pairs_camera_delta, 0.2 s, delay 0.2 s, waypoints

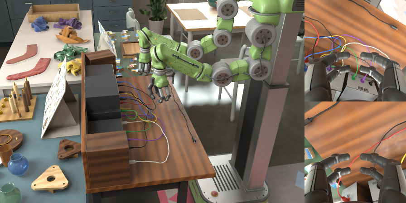R -45 -172 2047, -1 85 52, -23 51 -83, 20, tips 19 -18 130, 18 18 130, -18 18 130, -18 -19 130. L 33 -8 1633, -1 85 53, 55 45 -71, 21, tips 18 18 130, 18 -19 130, -18 -18 131, -18 18 131. Base. Camera 1022, 1 -85 -53

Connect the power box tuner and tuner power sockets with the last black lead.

R: position x=+30 y=-21 z=+34 rotation rx=+0.1 ry=+15.3 rz=+9.1 grip=+1 thumb thumb_x=+0 thumb_y=+0 thumb_z=+0 index index_x=+0 index_y=+0 index_z=+0 middle middle_x=+0 middle_y=+0 middle_z=+0 ring ring_x=+0 ring_y=+0 ring_z=+0 | L: position x=+50 y=+42 z=-9 rotation rx=+0.1 ry=-14.6 rz=-9.2 grip=+1 thumb thumb_x=+0 thumb_y=+0 thumb_z=+0 index index_x=+0 index_y=+0 index_z=+0 middle middle_x=+0 middle_y=+0 middle_z=+0 ring ring_x=+0 ring_y=+1 ring_z=+0 | base forward=+0 left=+0 turn_left=+0.0
